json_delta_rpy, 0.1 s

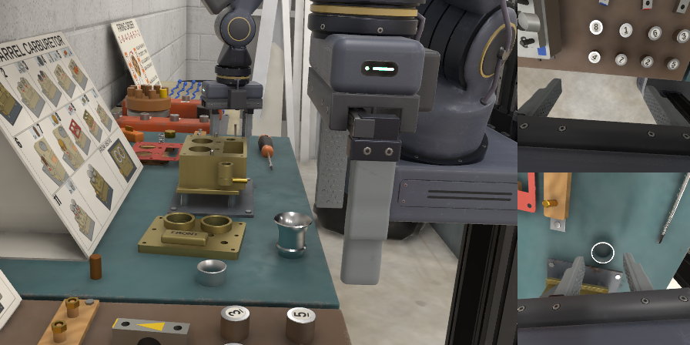R 347 -165 845, 1 -1 -100, -96 -29 0, 51. L 260 587 988, 0 0 -100, 0 -100 0, 110. Base. Camera 331 936 1128, -4 -95 -30, -100 3 5

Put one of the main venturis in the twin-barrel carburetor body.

{"right": {"position": {"x": 0.0, "y": 0.6, "z": -0.1}, "rotation": {"roll": 0.0, "pitch": -0.1, "yaw": -0.3}}}
